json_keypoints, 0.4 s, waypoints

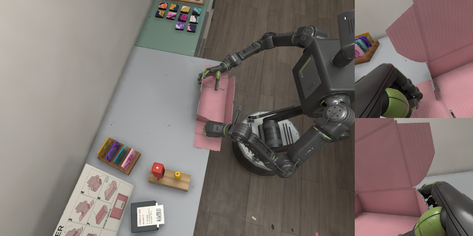R 549 -99 878, 37 81 -46, 89 -16 43, 86, tips 27 -4 125, 20 97 125, 4 98 125, -12 92 122, -28 93 107. L 557 179 921, 3 -35 -94, -98 17 -9, 0, tips 13 -44 122, 22 -50 126, 3 -50 126, -12 -51 122, -27 -53 110. Base. Camera 717 649 2025, 1 -43 -90, -100 1 -1
{"right": {"points": [504.9, -196.0, 932.5, 501.9, -90.2, 855.0, 596.1, -107.3, 900.4], "thumb": [26.9, -3.7, 125.3], "index": [20.5, 96.6, 124.8], "middle": [4.4, 97.9, 125.0], "ring": [-12.5, 92.4, 121.8], "little": [-28.0, 93.5, 107.3]}, "left": {"points": [553.5, 220.2, 1033.6, 547.0, 180.4, 920.1, 566.6, 177.0, 921.9], "thumb": [13.1, -43.9, 121.6], "index": [22.3, -50.5, 125.8], "middle": [2.9, -50.1, 125.6], "ring": [-12.3, -50.6, 121.6], "little": [-27.4, -52.9, 109.5]}, "base": [0.0, 0.0, 0.000]}

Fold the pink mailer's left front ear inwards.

{"right": {"points": [504.1, -194.3, 927.2, 500.2, -89.2, 847.3, 597.8, -106.7, 895.6], "thumb": [14.9, -8.5, 124.1], "index": [20.9, 95.2, 125.2], "middle": [4.4, 97.3, 124.9], "ring": [-12.5, 92.2, 121.8]}, "left": {"points": [484.9, 275.4, 1037.1, 464.8, 229.7, 927.6, 484.4, 225.6, 927.5], "thumb": [13.8, -43.4, 122.4], "index": [22.1, -50.1, 125.9], "middle": [2.7, -50.3, 125.7], "little": [-27.3, -53.5, 109.5]}}
